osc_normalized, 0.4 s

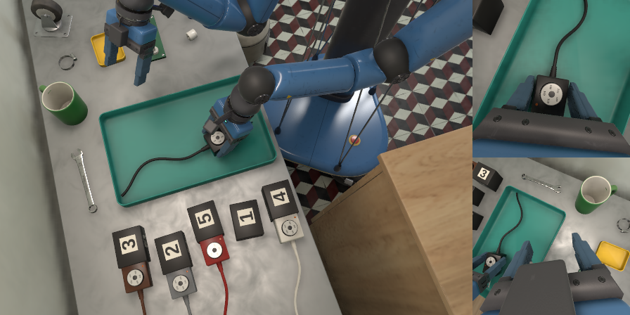R 414 -509 177, 51 -15 -85, -28 -96 1, 75. L 459 -287 35, 33 -32 -89, -63 -77 4, 61. Camera 750 -131 916, -29 -10 -95, -33 94 0

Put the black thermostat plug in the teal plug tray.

[0.000, 0.000, 0.000, 0.000, 0.000, 0.000, -0.59, 0.001, 0.000, 0.005, 0.000, 0.000, 0.000, -0.71]
